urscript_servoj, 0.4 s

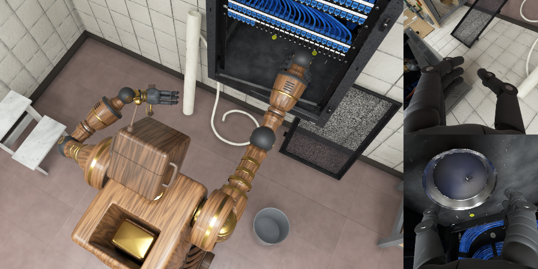R joints 82 0 32 3 -90 -78, 848 -228 1325, 40 5 -91, 18 98 13, 122, tips 0 -71 146, 23 70 147, 0 70 147, -23 70 147. L joints -4 52 122 -100 48 110, 539 247 1192, 61 -64 -47, 25 71 -66, 26, tips 0 22 145, 23 -21 147, 0 -21 147, -23 -21 147. Torso joints 937. Camera -117 -316 2676, 34 22 -92, 48 -88 -3
servoj([1.4256, 0.0048, 0.5647, 0.0506, -1.5767, -1.3572]) # right
rq_move(7) # right
set_thumb([0.000, -0.071, 0.146]) # right
set_index([0.023, 0.070, 0.147]) # right
set_middle([0.000, 0.070, 0.147]) # right
set_ring([-0.023, 0.070, 0.147]) # right
servoj([-0.0716, 0.9124, 2.1331, -1.7466, 0.8336, 1.9265]) # left
rq_move(203) # left
set_thumb([0.000, 0.022, 0.145]) # left
set_index([0.023, -0.021, 0.147]) # left
set_middle([0.000, -0.021, 0.147]) # left
set_ring([-0.023, -0.021, 0.147]) # left
set_torso([0.937])

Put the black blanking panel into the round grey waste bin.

servoj([1.3706, 0.0332, 0.7187, 0.1858, -1.6691, -1.1805]) # right
rq_move(20) # right
set_thumb([0.000, -0.068, 0.145]) # right
set_index([0.023, 0.067, 0.147]) # right
set_middle([0.000, 0.065, 0.146]) # right
set_ring([-0.023, 0.067, 0.147]) # right
rq_move(202) # left
set_thumb([0.000, 0.023, 0.145]) # left
